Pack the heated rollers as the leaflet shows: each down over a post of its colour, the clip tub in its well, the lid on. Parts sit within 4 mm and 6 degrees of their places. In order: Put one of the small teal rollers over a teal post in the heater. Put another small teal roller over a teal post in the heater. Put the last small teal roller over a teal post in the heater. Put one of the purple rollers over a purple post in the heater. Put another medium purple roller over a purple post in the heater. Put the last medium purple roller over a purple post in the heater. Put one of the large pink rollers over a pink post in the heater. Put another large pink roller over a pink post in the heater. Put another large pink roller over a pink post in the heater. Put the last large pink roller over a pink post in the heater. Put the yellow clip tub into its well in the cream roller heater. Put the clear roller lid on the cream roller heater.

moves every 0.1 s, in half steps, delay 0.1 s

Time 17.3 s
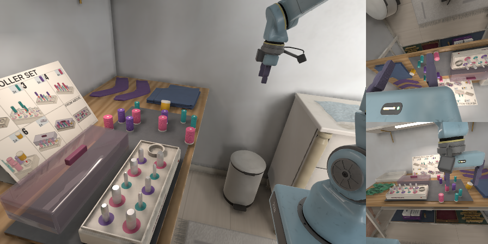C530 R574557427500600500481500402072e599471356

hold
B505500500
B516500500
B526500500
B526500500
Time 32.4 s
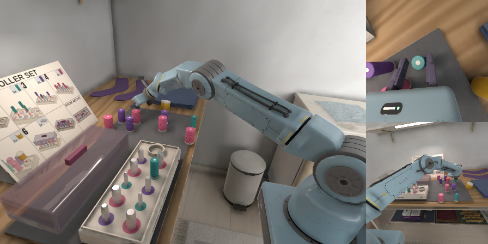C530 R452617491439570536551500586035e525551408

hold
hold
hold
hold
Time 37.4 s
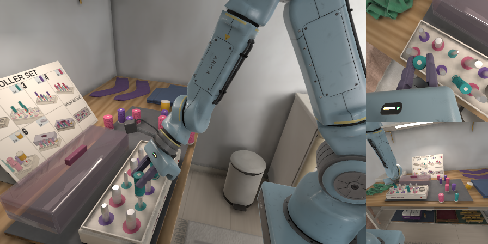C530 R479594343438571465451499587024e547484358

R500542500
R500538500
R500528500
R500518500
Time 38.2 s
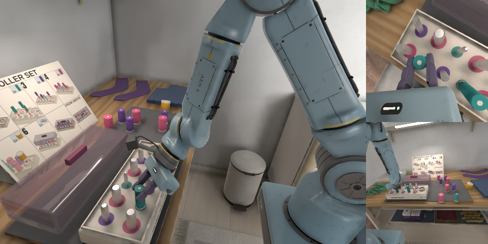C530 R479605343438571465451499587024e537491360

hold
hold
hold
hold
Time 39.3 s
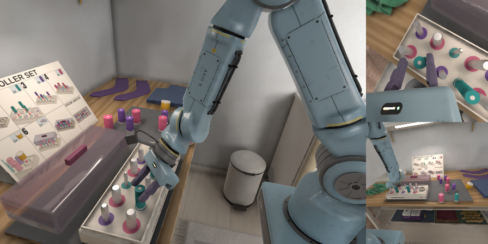C530 R478600344438571465451499587042e542488361

R516466547506484492500e552484537
R519490559506482492500e528498535
R521506561507482490500e507502518
R525510567509480488500e494504502
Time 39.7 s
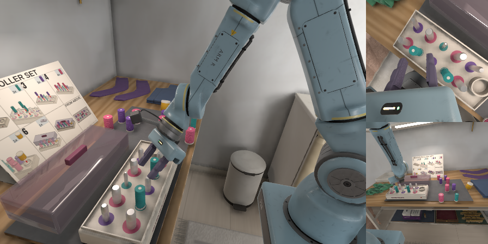C530 R482592354446575462441499581042e552484368

R530510579511474487500e488506501
R533512590511472487500e487512513
R535512596513470485500e489514523
R535512600515470485500
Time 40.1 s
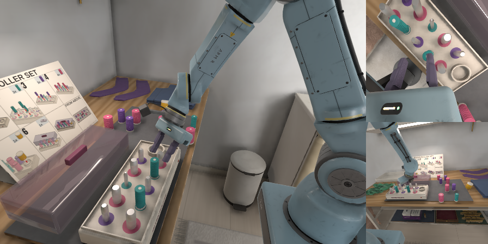C530 R488594371460582459428499569042e551485369

R535512602517470487500
R535510600517468489500
R535510600518468491500
R533512602518470491500
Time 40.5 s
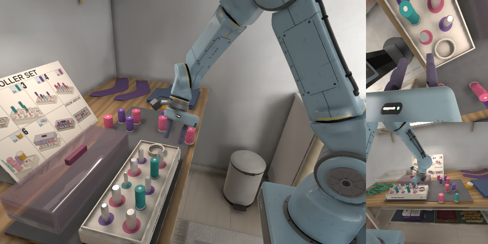C530 R496596393478590462414500550042e549489376

R533512604520470491500
R533510602520468493500
R533510600520468495500
R531510603520470497500
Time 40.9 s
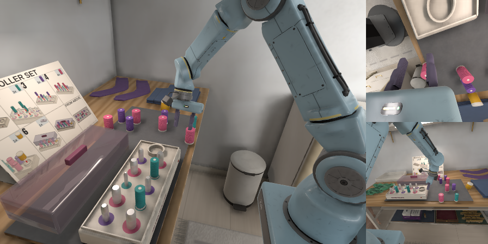C530 R504599416491596472404500529042e547494384

R531510603520470497500
R531510605522470497500
R531510603522470499500
R529510599520470501500
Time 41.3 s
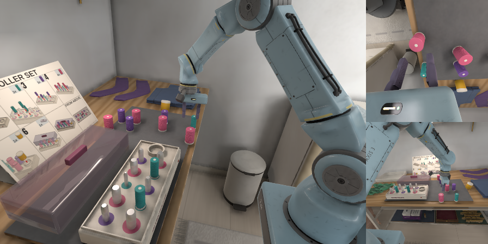C530 R511601439499599485400500506042e547500392

R527510593518474501500
R520514573514480501500
R510522542508488502500
R503524516504494502500
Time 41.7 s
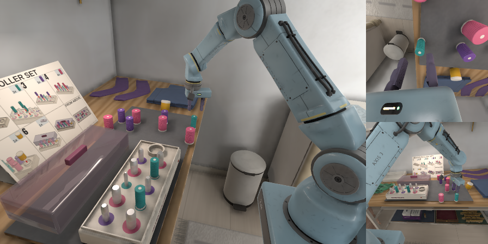C530 R516603457500600497401500488042e549505400

R498514502
hold
hold
hold
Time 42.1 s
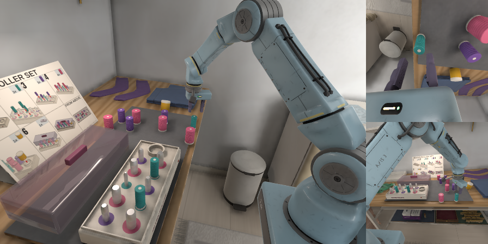C530 R517607460499600500401499483042e549507402

hold
R502516498
R502534496
R502542498
R502538500
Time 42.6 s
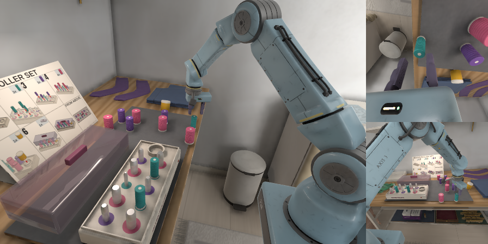C530 R517610460500600500401500483042e548509402

R504530500502500498500
R504522500
R502510500
hold
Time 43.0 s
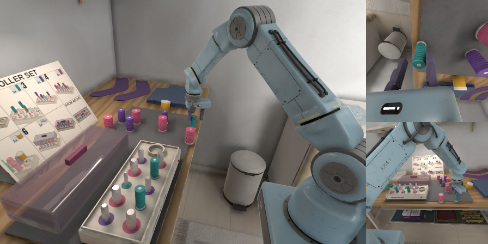C530 R518617460500600500401500483042e547512404

hold
R500500500
R500500500500500500460
R500500500500500500460
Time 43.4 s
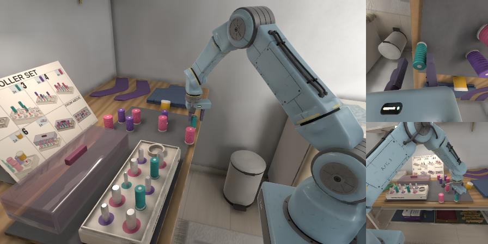C530 R518618460500600500401500484042e547512404

R500500500500500500460
hold
hold
hold
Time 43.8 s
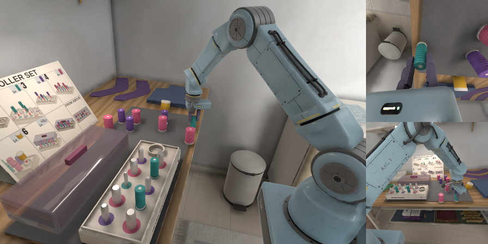C530 R518618460500600500401500484024e547512404

hold
hold
R500474500
R500446498
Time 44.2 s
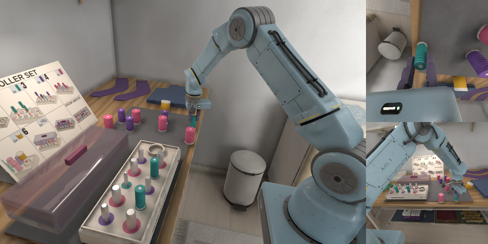C530 R518617460501600500401501484023e547512404

R498426492500504500500e519460477
R491422484500506500500e516458469
R480432461500514500500
R467448436498522500500
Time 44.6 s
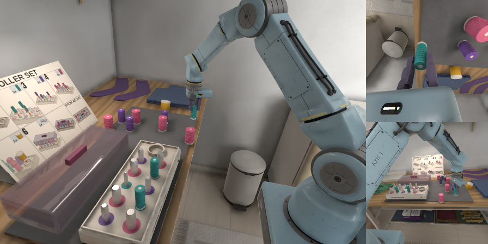C530 R517601457500600501401500487023e550504399

R458468418498528500500
R456484412500532500500
R453490408500532500500
R453490408500532500500
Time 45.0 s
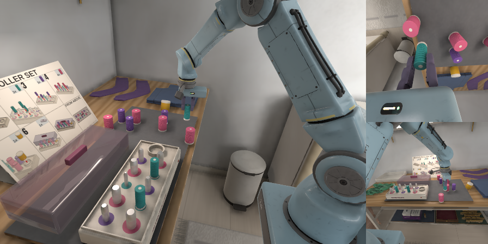C530 R507595439500600500400500509023e546496386

R455490410498532500500
R453490408498532500500
R453490408500532500500
R453488408500532500500
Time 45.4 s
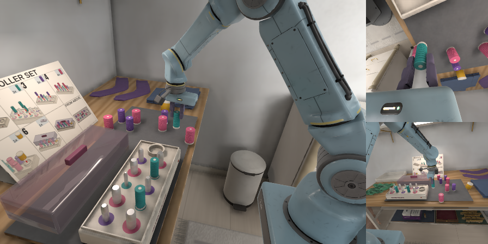C530 R497593419500600500406500534023e541492372

R455490410500532500500
R453490408498534500500
R451488408498532500500
R453488410500532500500
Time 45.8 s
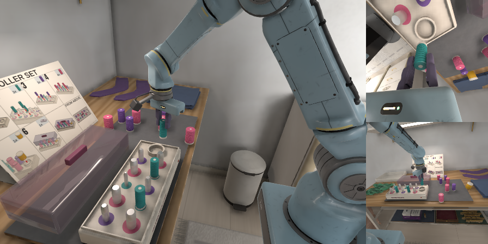C530 R487590399500600500417500556023e538490358

R453490410500532500500
R453490408500532500500
R455490410500532500500
R455490410500532500500
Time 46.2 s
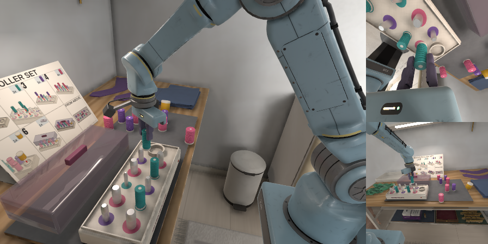C530 R477588379500600500433500574023e535490345

R458492416500530502500
R465498432500524502500
R478510457498516500500
R489520483
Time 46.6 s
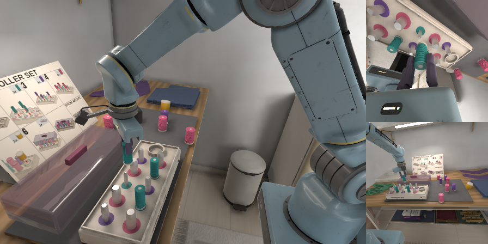C530 R469587363499600500448499586023e532492333

R498516496500502500500
hold
hold
hold
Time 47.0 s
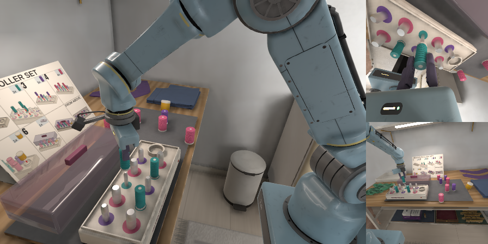C530 R468590361500600500451500587023e530493332

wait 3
R498510498502500500500
R498518496504500500500
R498522496
R500522500
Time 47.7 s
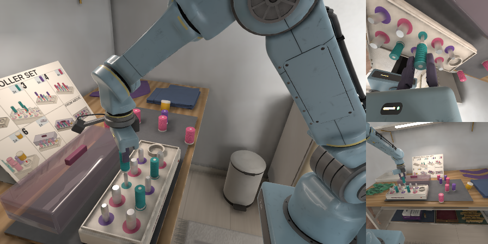C530 R468592360500600501451499587023e529494331

R500532502
R498540500
R498542500
R500538500
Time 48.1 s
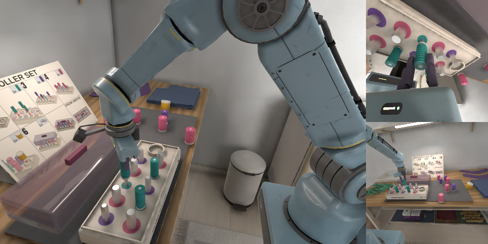C530 R467598360500600502451498587023e526497331

R500530500e486512509
R500520500e490508508
R500510500e496504504
hold
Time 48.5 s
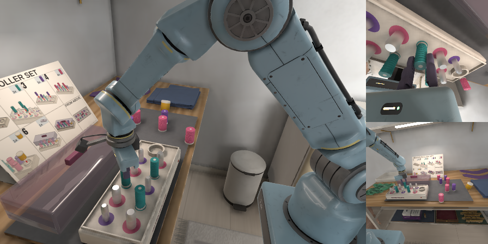C530 R467605360500600502451498587023e523500332

hold
R500502500
R500502500500500500518
hold
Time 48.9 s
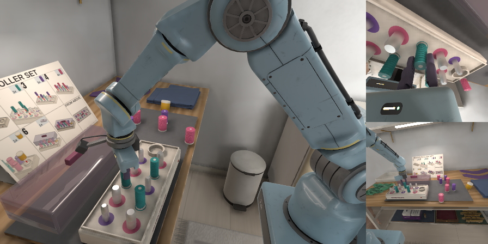C530 R468605360500600502451498587024e523500332

hold
hold
hold
hold
R498476504
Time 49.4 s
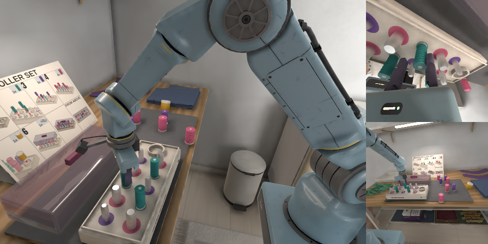C530 R468606360500600502451498587042e523500332

R497452510
R493442524498504502500
R486446545496510506500
R480472571495518510500
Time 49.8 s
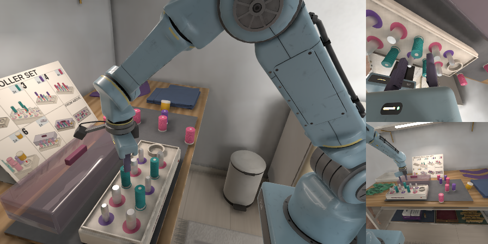C530 R466596364498600501453499588042e526497333

R477500591495522514500
R473514599495522514500
R471514602493524516500
R471512602495524518500
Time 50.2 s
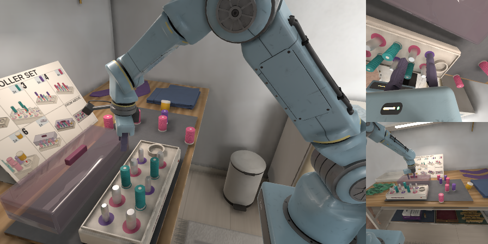C530 R461595384488599497468499595042e524499344

R473512601497522518500
R473514601497522516500
R471514604497524516500
R471514602497524518500
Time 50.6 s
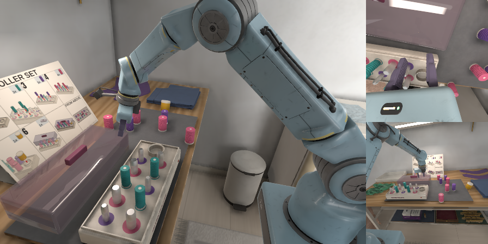C530 R455598406476597497486499599042e521506359

R473512603499524518500
R473512603501524518500
R471512604501524518500
R471514602501522518500
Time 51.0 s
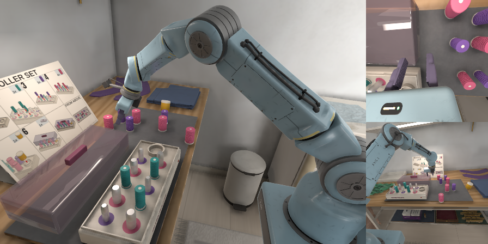C530 R449601429463593502504499600042e518515372

R471514606503524518500
R473512603503524518500
R473510601503522518500
R475512597505522516500
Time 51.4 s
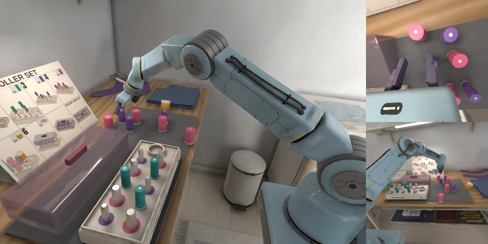C530 R443604452452587511522500598042e517528385

R478510583505520514500
R483506561504514510500
R490504539502508506500
R493502516502504504500
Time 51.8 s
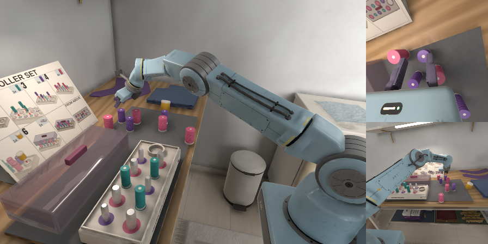C530 R439606468447583519534500594042e517544396

hold
hold
hold
hold
R500518500500500500507
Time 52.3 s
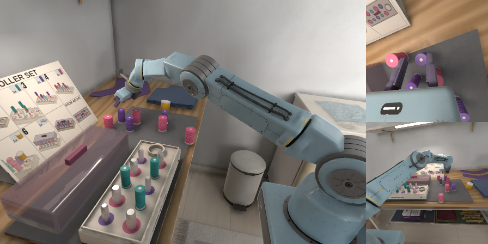C530 R438606469446582520535500594042e517546397

R502536500
R502546500
R500540500
R500532498
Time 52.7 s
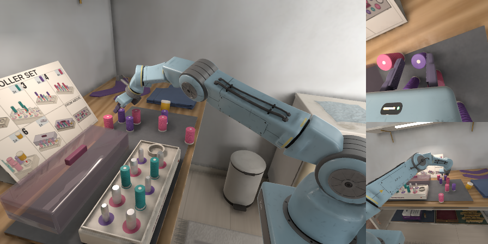C530 R439613469446582520535500594049e517549398

R500524496
R498512496
hold
hold
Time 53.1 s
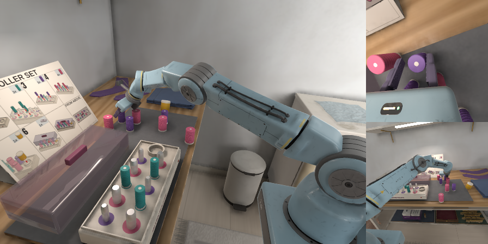C530 R438617469446582520535500594049e516552398

hold
R500500500498500500460
R502500500498500500460
R502500500500500500460
R500498500500500502463
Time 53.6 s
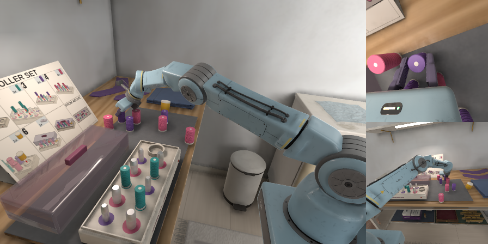C530 R439617469446582520535500594031e516552398

hold
hold
R500500500
hold
